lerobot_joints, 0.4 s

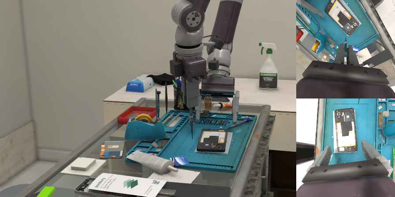R joints -22 47 37 82 83 33 20, 398 73 50, -7 55 -83, 98 21 6, 94. L joints 16 27 30 98 24 29 3, 428 246 150, 3 -19 -98, -64 75 -17, 14. Torso joints 925. Base. Camera 122 1414 486, 33 -91 -26, -94 -33 -3
{"right_j1.pos": -21.5, "right_j2.pos": 46.6, "right_j3.pos": 37.0, "right_j4.pos": 82.1, "right_j5.pos": 82.7, "right_j6.pos": 33.1, "right_j7.pos": 20.0, "right_grip.pos": 100, "left_j1.pos": 15.6, "left_j2.pos": 26.8, "left_j3.pos": 29.6, "left_j4.pos": 97.9, "left_j5.pos": 23.8, "left_j6.pos": 28.9, "left_j7.pos": 2.9, "left_grip.pos": 15, "t1.pos": 924.7, "forward.pos": 0.0, "left.pos": 0.0, "turn_left.pos": 0.0}

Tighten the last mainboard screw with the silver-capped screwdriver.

{"right_j1.pos": -33.3, "right_j2.pos": 42.5, "right_j3.pos": 35.4, "right_j4.pos": 85.8, "right_j5.pos": 71.0, "right_j6.pos": 19.4, "right_j7.pos": 14.2, "right_grip.pos": 19, "left_j1.pos": 23.8, "left_j2.pos": 32.5, "left_j3.pos": 26.4, "left_j4.pos": 94.5, "left_j5.pos": 31.6, "left_j6.pos": 35.3, "left_j7.pos": 26.1, "left_grip.pos": 0, "t1.pos": 924.7, "forward.pos": 0.0, "left.pos": 0.1, "turn_left.pos": 0.0}
